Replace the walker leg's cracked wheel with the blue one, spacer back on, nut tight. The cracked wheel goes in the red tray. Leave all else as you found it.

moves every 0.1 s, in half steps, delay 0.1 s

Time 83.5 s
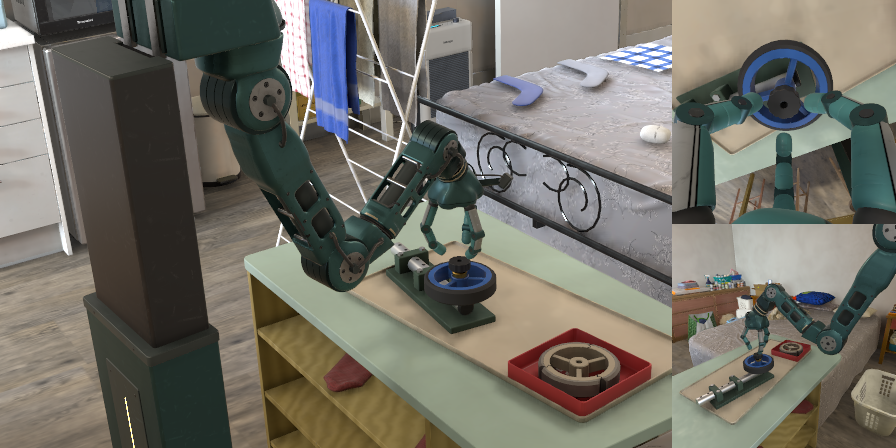C524 R542709689508599506453509412059t500462652i532518652m468519652e486690637

R482464485516478477500t500485500i514508500m486508500
R482468485516480477500
R479472481515480476500
R476474478513480475500
R473476476513482475500
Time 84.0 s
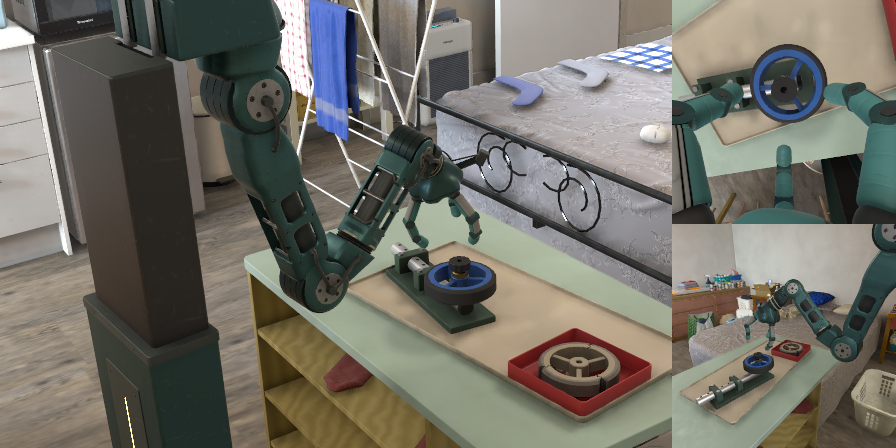C524 R537700685527593523475530408089t500447652i545526652m454526652e475695627

R473476476511482474500
R475476477509484477500
R477478481507488483500
R486488488504494491500
hold
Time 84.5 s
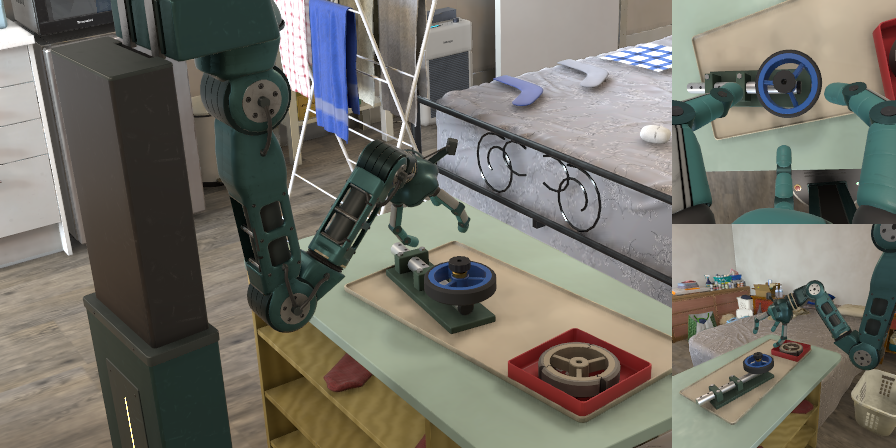C524 R532694680540585535493541409089t500447652i546526652m454527652e464696619

hold
hold
hold
hold
R500502500
R500504500
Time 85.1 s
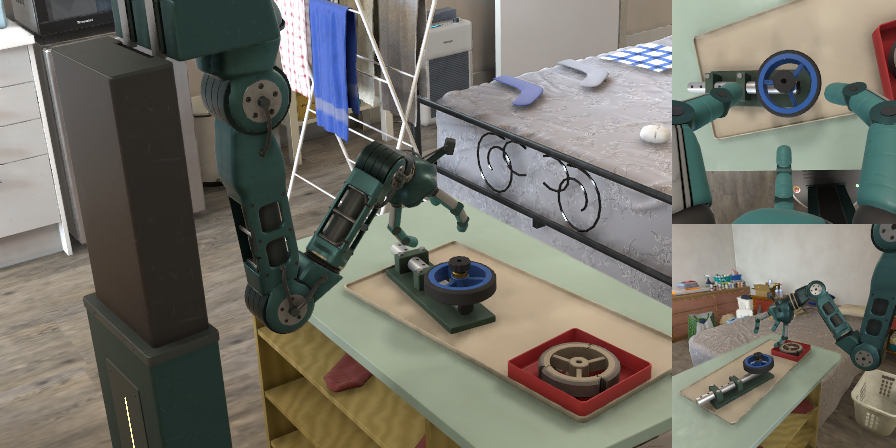C524 R532695680540585535493540409089t500447652i546526652m454527652e464696619

hold
hold
hold
hold
hold
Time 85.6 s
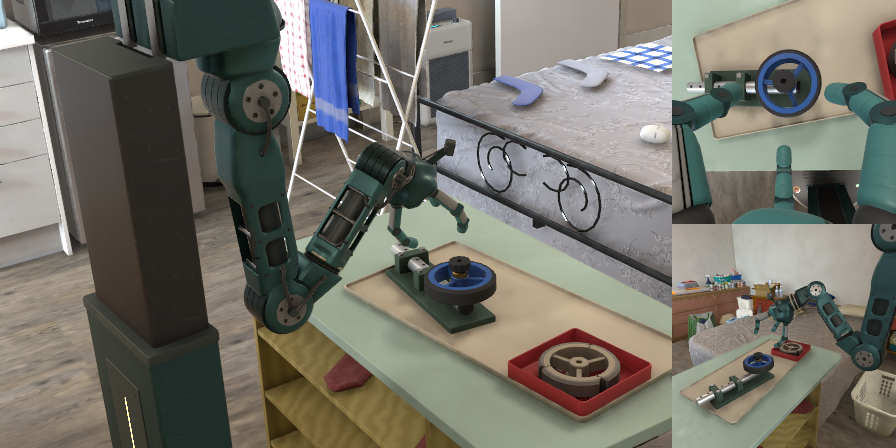C524 R532695680540585535493540409089t500447652i546526652m454527652e464696619

hold
hold
hold
hold
hold
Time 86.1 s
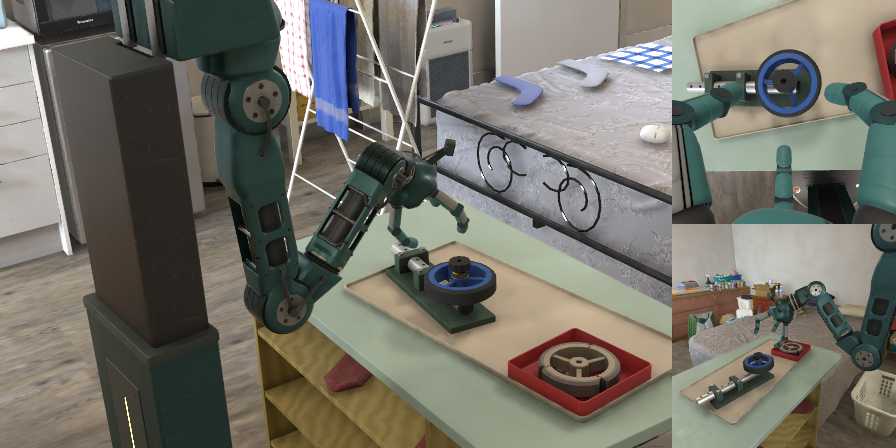C524 R532695680540585535493540409089t500447652i546526652m454527652e464696619

done
